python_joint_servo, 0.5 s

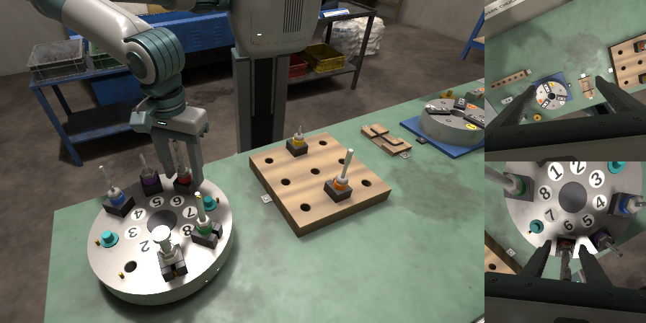R joints 114 51 -123 102 -78 73 78, 599 -346 64, 0 0 -100, -53 -85 0, 60. L joints 126 43 -110 80 114 -100 35, 638 347 315, 0 0 -100, 0 -100 0, 128. Torso joints 691. Camera 1037 -289 481, -73 12 -67, 19 98 -3
right.servo_j([1.983, 0.888, -2.147, 1.787, -1.368, 1.278, 1.353])
right.gripper.move(0.060)
left.servo_j([2.201, 0.755, -1.914, 1.404, 1.993, -1.748, 0.608])
left.gripper.move(0.128)
torso.move(0.691)

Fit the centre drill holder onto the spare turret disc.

right.servo_j([2.166, 0.864, -2.090, 1.755, -1.214, 1.460, 1.300])
